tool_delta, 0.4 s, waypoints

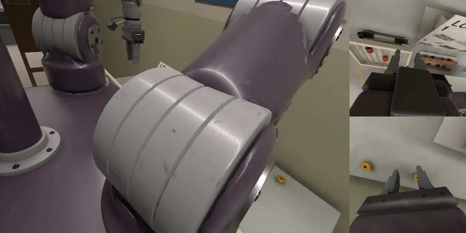R 342 458 466, 0 100 0, -90 0 44, 46. L -151 249 755, 0 100 0, 60 0 -80, 40. Base. Camera 514, 7 57 82, 99 -11 0

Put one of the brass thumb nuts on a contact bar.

R459523512500500470500 L500500500 B500500500
